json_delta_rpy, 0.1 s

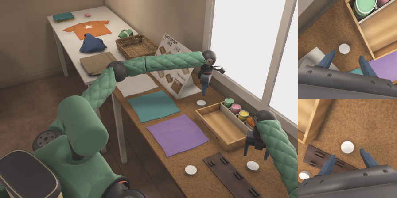R 677 -430 83, 0 0 -100, 35 -94 0, 76. L 947 -3 118, 0 0 -100, -94 -33 0, 74. Base. Camera -282 -662 1057, 60 54 -59, 65 -76 -4

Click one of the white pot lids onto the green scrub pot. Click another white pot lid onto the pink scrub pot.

{"right": {"position": {"x": -0.7, "y": 0.1, "z": -6.2}, "rotation": {"roll": 0.0, "pitch": 0.0, "yaw": 0.6}}, "left": {"position": {"x": 0.7, "y": 4.0, "z": -14.9}, "rotation": {"roll": 0.0, "pitch": -0.1, "yaw": 0.4}}}
